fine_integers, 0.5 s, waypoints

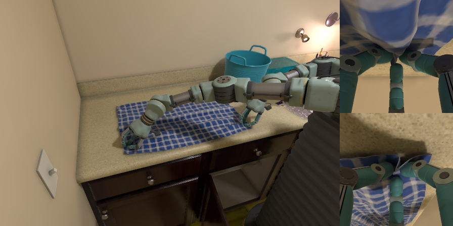R 391 249 16, 1 38 -93, -86 48 18, 11, tips 0 -13 144, 11 7 145, -13 7 146. L 395 850 17, 3 60 -80, -88 -37 -30, 11, tips 0 12 145, 12 -7 146, -13 -7 147. Camera -286 857 674, 77 -23 -59, -28 -96 1
39098,24851,1573,-14254,25276,4857,1142,0,-1273,14442,1135,743,14473,-1290,735,14565,39455,85012,1719,-21817,13148,4060,1107,0,1244,14520,1167,-726,14605,-1256,-708,14651

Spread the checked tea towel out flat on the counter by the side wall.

38457,25076,1506,-14274,25269,4865,4819,0,-3451,14763,3148,1613,14791,-2197,1262,14654,38593,85484,1857,-21825,13158,4063,4520,0,3360,14739,2800,-1582,14630,-2086,-1159,14659
